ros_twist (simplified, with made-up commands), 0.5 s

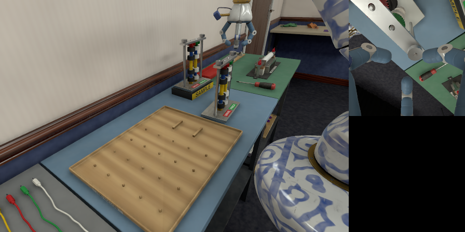R 451 -347 1038, 0 0 -100, 33 -94 0, 48, tips 0 -32 133, 28 16 132, -27 16 132. Base. Camera 184 442 1220, 50 -69 -52, -82 -57 -4

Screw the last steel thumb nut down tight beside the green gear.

twist: {linear: {x: -0.077, y: 0.069, z: 0.045}, angular: {x: -0.01, y: 0.00, z: 0.66}}
gripper: {position: 0.048}
thumb: {thumb_x: 0.000, thumb_y: 0.000, thumb_z: 0.000}
index: {index_x: 0.000, index_y: 0.000, index_z: 0.000}
middle: {middle_x: 0.000, middle_y: 0.000, middle_z: 0.000}
cmd_vel: {linear: {x: 0.000, y: 0.000}, angular: {z: 0.000}}
